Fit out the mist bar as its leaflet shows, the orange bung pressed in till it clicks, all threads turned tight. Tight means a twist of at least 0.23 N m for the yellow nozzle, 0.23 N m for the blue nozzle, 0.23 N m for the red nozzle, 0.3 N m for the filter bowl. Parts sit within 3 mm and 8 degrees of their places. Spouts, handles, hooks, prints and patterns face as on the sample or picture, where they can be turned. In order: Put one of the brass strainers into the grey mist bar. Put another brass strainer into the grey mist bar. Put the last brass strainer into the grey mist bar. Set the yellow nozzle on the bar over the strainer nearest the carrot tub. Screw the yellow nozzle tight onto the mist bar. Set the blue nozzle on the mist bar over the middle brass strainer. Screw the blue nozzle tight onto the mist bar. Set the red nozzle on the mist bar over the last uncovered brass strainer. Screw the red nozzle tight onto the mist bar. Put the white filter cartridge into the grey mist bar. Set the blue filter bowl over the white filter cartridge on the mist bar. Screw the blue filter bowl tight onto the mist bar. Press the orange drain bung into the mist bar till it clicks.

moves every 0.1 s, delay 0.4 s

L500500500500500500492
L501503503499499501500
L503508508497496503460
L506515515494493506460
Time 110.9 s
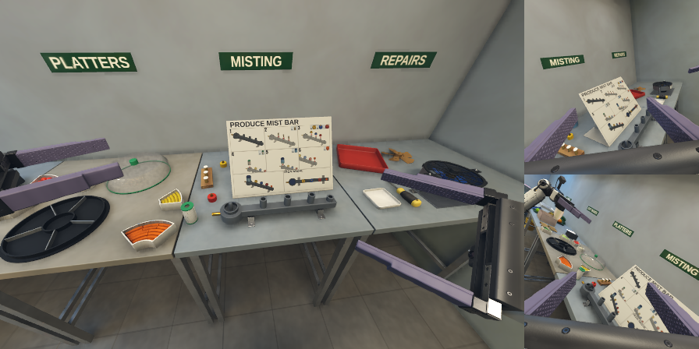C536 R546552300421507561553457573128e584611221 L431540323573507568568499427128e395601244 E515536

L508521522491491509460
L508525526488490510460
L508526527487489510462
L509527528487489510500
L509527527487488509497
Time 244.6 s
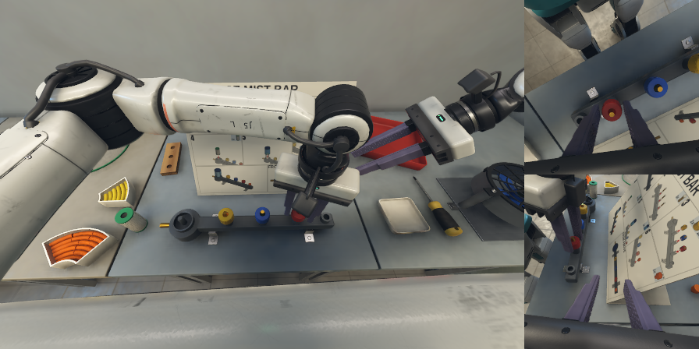C554 R559582318431573506509500600045e637537246 L523598291500600500401500512043e449532301 E497554

L500500500500444499500
L500500500500444499500
L500500500500445500500
L500500500500445500500e500503501
L500500500500444500500
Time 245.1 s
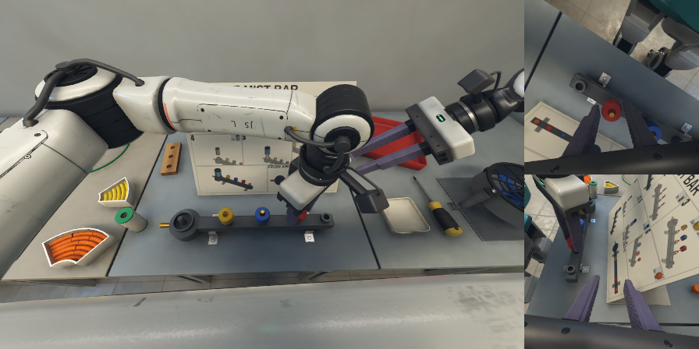C554 R559582318431573506509500600045e637537246 L523598291500600500431500427043e449532301 E497554

L500500500500444500500
L500500500500445500500
L500500500500445500500
L500500500500445500500
L500500500500444500500
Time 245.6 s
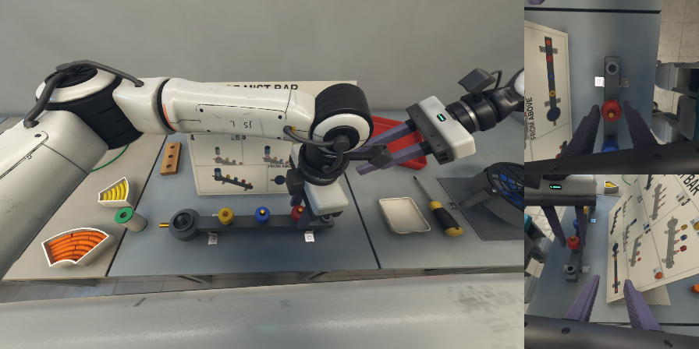C554 R559581318432573506509500600045e637537246 L523598291500600500529500404043e449533301 E497554

L500500500500444500500
L500500500500445500500
L500500500500445500500e499503501
L500500500500444500500
L500500500500444500500
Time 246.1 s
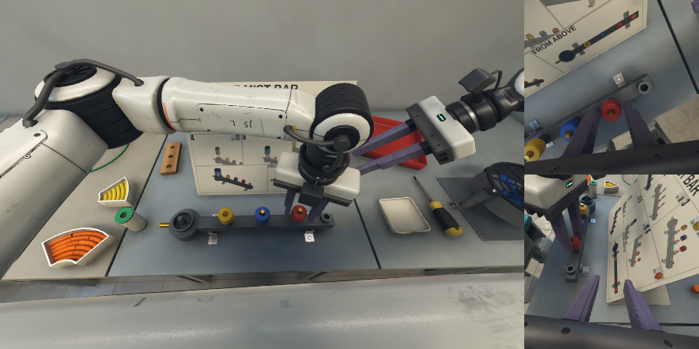C554 R559581318431573506509500600045e637537246 L524598291500600500597500476043e449532301 E497554

L500500500500445500500
L500500500500449500500
L500500500500467500500
L500500500
hold
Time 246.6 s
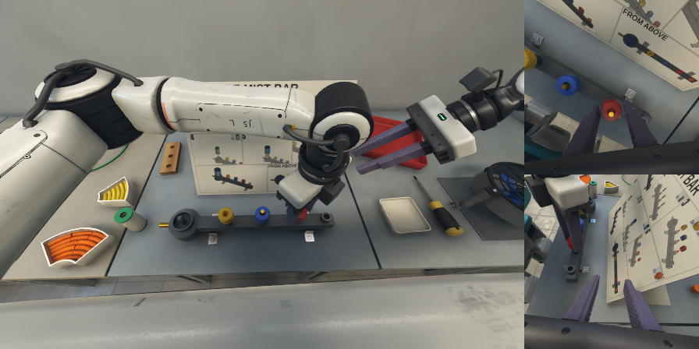C554 R559581318431573506509500600045e637537246 L524597291500600500570500571043e449532301 E497554

hold
L500500500500500500485
hold
hold
hold
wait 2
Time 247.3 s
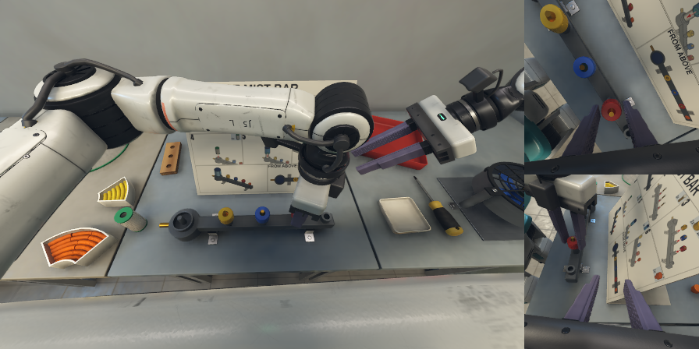C554 R559581318431573506509500600045e637537246 L524597292500600500537500593043e449532301 E497554

L500500500500513500494
L500500500500535500500
L500500500500550500500
L500500500500555500500
L500500501500555500500
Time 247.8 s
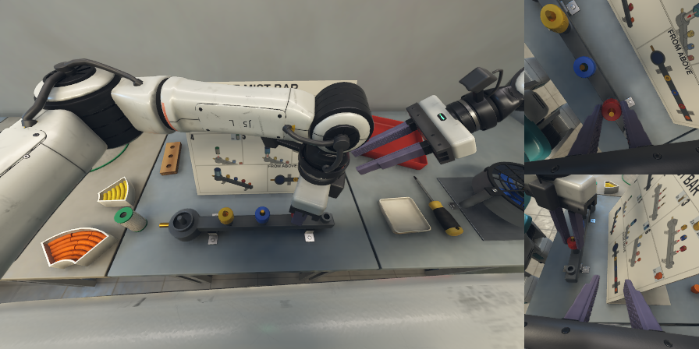C554 R559581318431573506509500600045e637537246 L524597291500600500544500590033e449532301 E497554

L500500501500555500500
L500500501500556500500
L500500501500556500500
L500500501500555500500
L501500501501555500500
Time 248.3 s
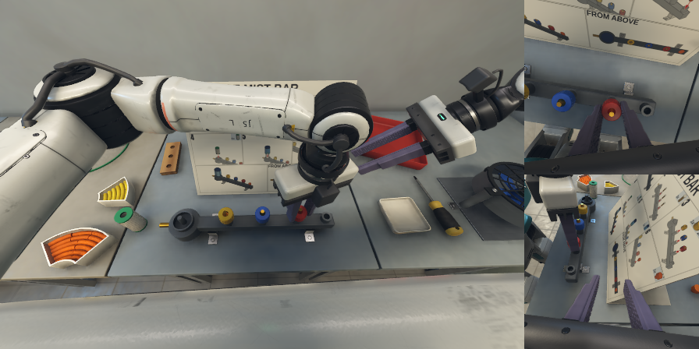C554 R559581318432573506509500600045e637537246 L523597291500600500597500523033e449532301 E497554

L501500501501556500500
L501500501500556500500
L501500500500556500500
L501500500500556500500
L501500500500555499500
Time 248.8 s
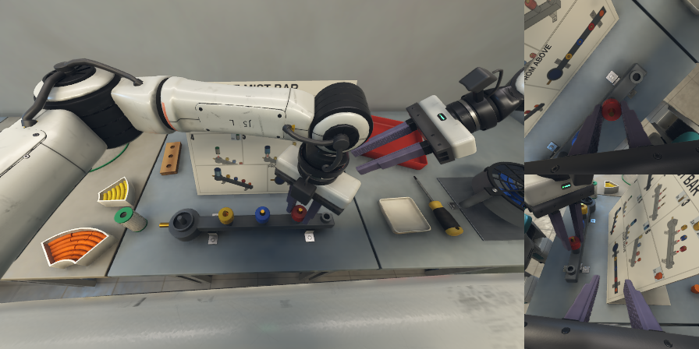C554 R559581318432573506509500600045e637537246 L523597291500600500569500428033e449532301 E497554

L501500500500555499500
L501500500500556500500
L501500500500556500500
L501500500500556500500
L501500499500556500500
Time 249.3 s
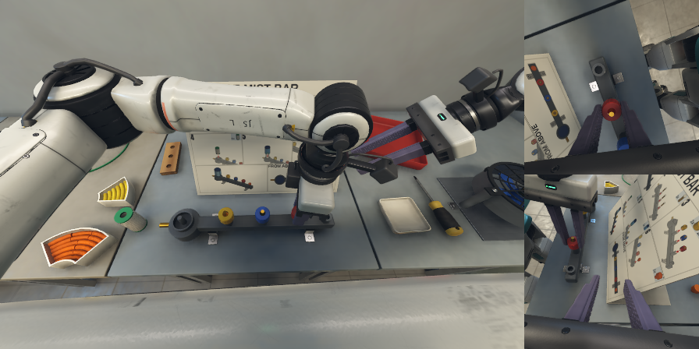C554 R559581318432573506509500600045e637537246 L523598292500600500473500404033e449532301 E497554

L501500499500555500500
L501500499500555500500
L501500499500556500500
L500500499500556500500
L500500499500556500500
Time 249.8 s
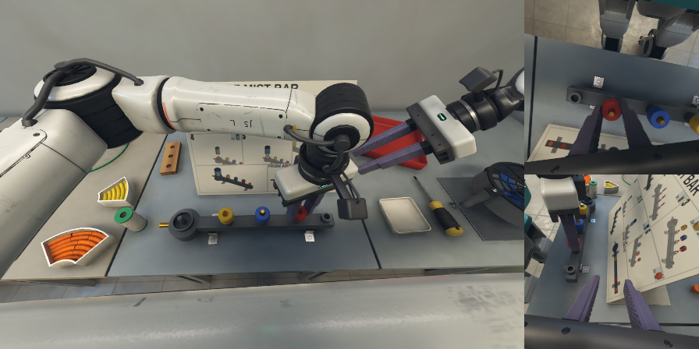C554 R559581318432573506509500600045e637537246 L523598292500600500403500475033e449532301 E497554

L500500499500556500500
L500500499500556500500
L500500500500555500500
L500500500500543500510
L500500500500521500500
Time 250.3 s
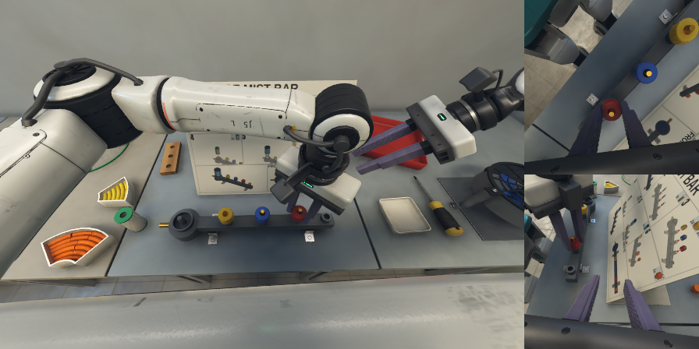C554 R559581318431573506509500600045e637537246 L523598292500600500430500571033e449532301 E497554

hold
hold
L500500500500500500500
hold
L500500500500488500500
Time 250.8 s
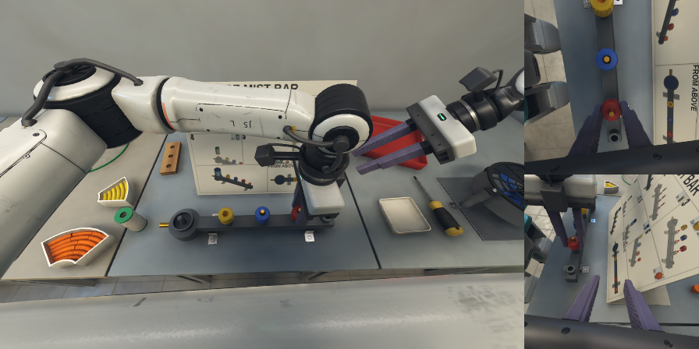C554 R559581318431573506509500600045e637537246 L524598292500600500493500600033e449532301 E497554

L500500500500465500500
L500500500500450500500
L500500500500445500500
L500500500500444500500
L500500500500444500500
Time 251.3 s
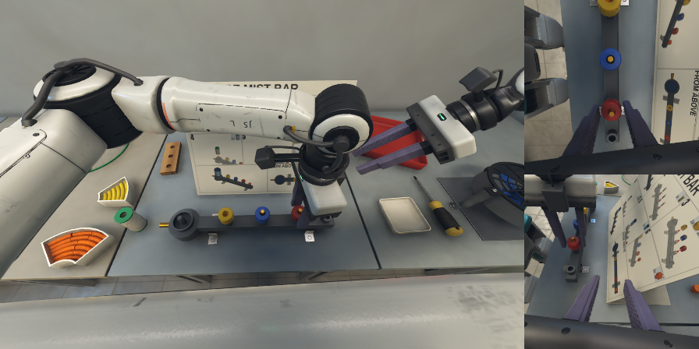C554 R559581318431573506509500600045e637537246 L524598292500600500470500595043e449532301 E497554

L500500500500445500500
L500500500500445500500e499503501
L500500500500444499500
L500500500500444499500
L500500500500445500500
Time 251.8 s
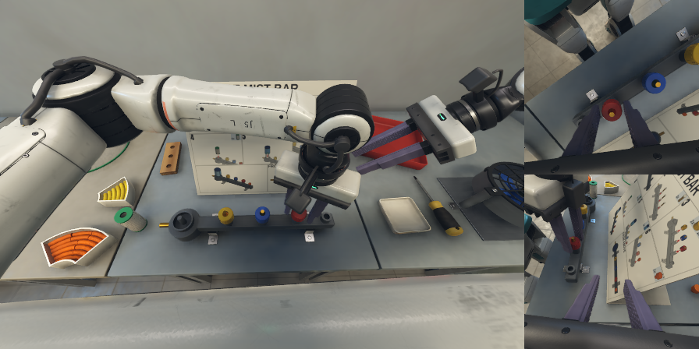C554 R559581318431573506509500600045e637537246 L523598292500600500405499532043e449531301 E497554

L500500500499445500500
L500500500499444500500
L500500500500444500500
L500500500500445500500
L500500500500445500500
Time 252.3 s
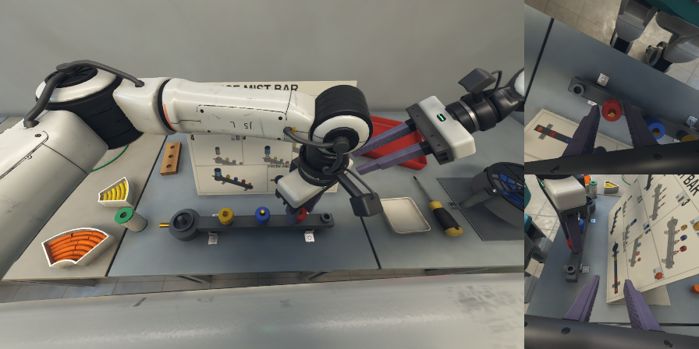C554 R559581318431573506509500600045e637537246 L524598292500600500431500427043e449532301 E497554

L500500500500445500500
L500500500500444500500e501504499
L500500500500444500500
L500500500500445500500
L500501500500445500500
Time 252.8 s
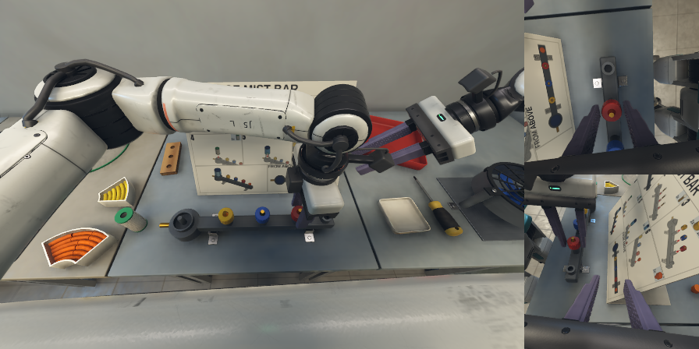C554 R559581318431573506509500600045e637537246 L523598292500600500518500402043e449532301 E497554

L500500500500444500500
L499500500500444500500
L499500500500445501500
L500500500500445501500
L501500500500445500500
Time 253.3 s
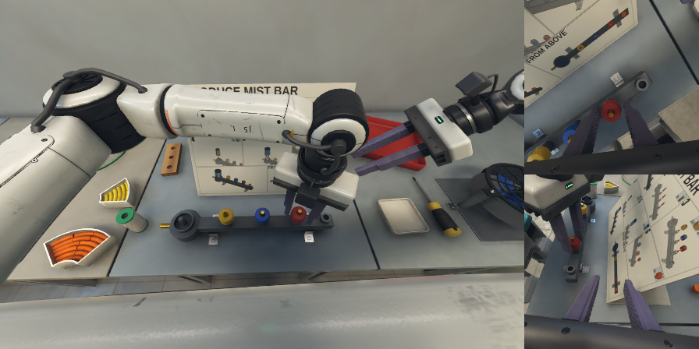C554 R559583318431573506509500600045e637537246 L524599292500600500597499476043e449535301 E497554

L500500500500444500500
L500500500500444500500
L500500500500457500500
L500500500500479500500
hold
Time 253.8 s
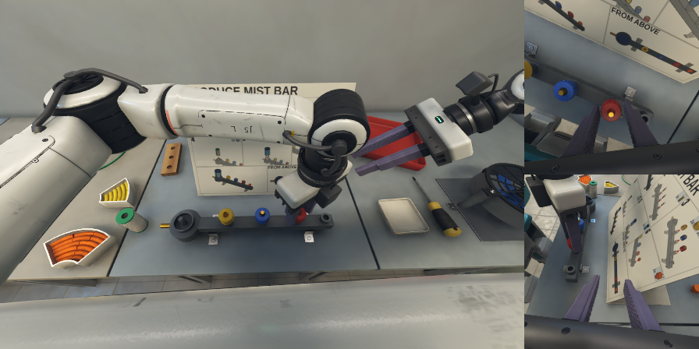C554 R559583318431573506509500600045e637537246 L524599292500600500577500563043e449535301 E497554

hold
L500500500500500500485
hold
hold
hold
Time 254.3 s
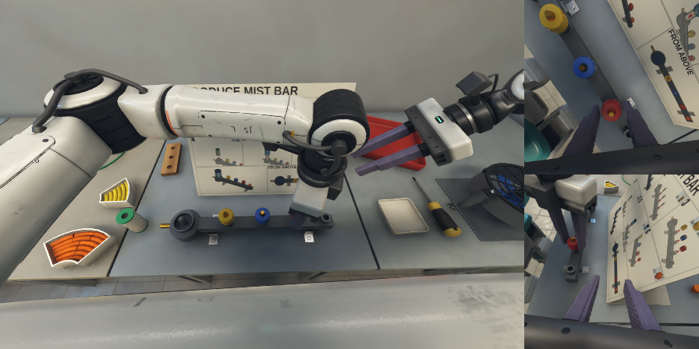C554 R559583318431573506509500600045e637537246 L523599292500600500537500593043e449535301 E497554

hold
hold
L500500500500504500494
L500500500500524500500
L500500500500544500500
L500500500500553500500
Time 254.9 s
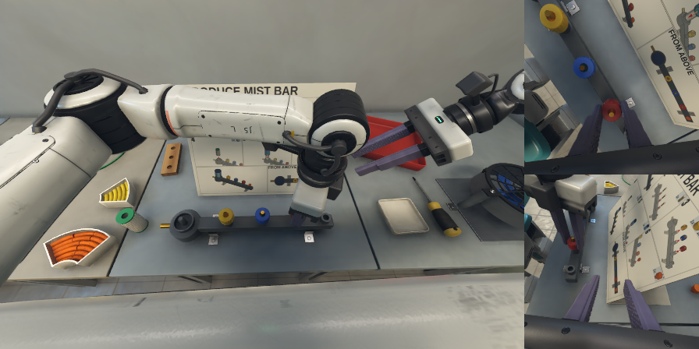C554 R559583318431573506509500600045e637537246 L523599292500600500537500593034e449535301 E497554

L500500500500555500500
L500500500500556500500
L500500500500556500500
L500500500500556500500
L500500500500556500500
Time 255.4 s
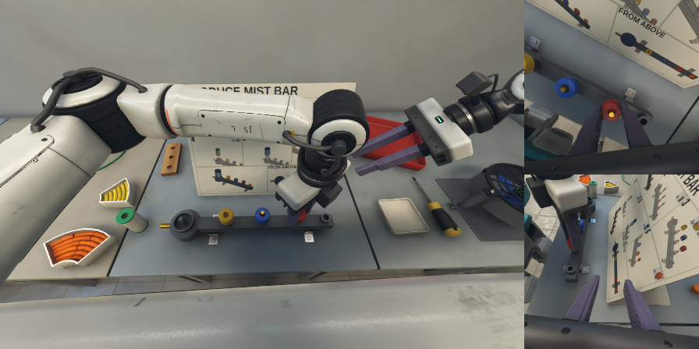C554 R559583318431573506509500600045e637537246 L523599292500600500586500552034e449534301 E497554

L500500500500555500500
L501500500500555500500
L501500500500556500500
L501500500500556500500
L501500500500556500500
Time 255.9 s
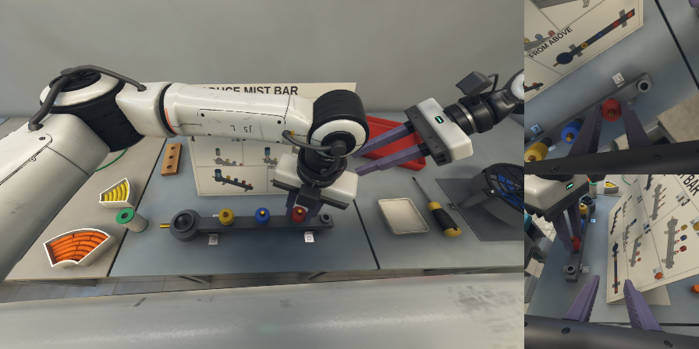C554 R559583318431573506509500600045e637537246 L523599291500600500588500452034e449534301 E497554

L501500500500555500500
L501500500500555500500
L501500500500556500500e500503500
L501500500500556500500
L501500500500556500500
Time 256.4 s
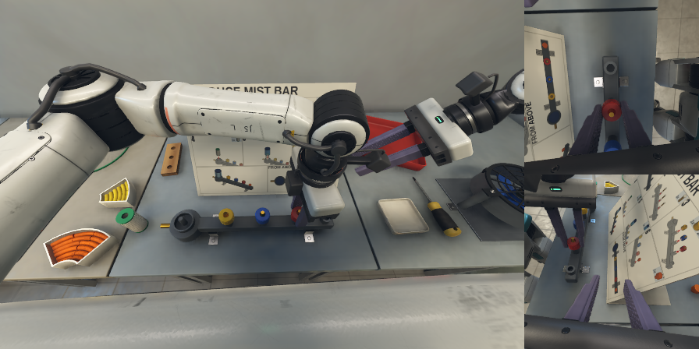C554 R559582318432573506509500600045e637537246 L523600292500600500503500400034e449533301 E497554

L501500500500556500500
L501500500500555500500
L500500500500555500500
L500500500500556500500
L500500500500556500500
